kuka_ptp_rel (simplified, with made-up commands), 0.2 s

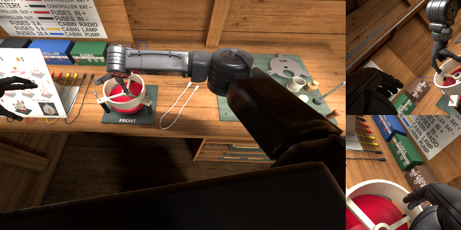R joints 76 1 -89 75 45 -68 62, 560 132 978, -1 -1 -100, 94 34 -2, 81, tips 12 -10 103, 19 89 104, 5 86 105, -8 34 55, -18 32 50. L joints -28 55 44 126 90 -57 -21, 418 362 1101, 37 -21 -91, -79 45 -42, 81, tips 13 10 103, 18 -89 104, 3 -90 105, -11 -90 102, -24 -88 86. Torso joints 792. Base. Camera 119 -7 1446, 49 -8 -87, -15 -99 0

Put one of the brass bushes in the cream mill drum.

R: GRIP(80.5)
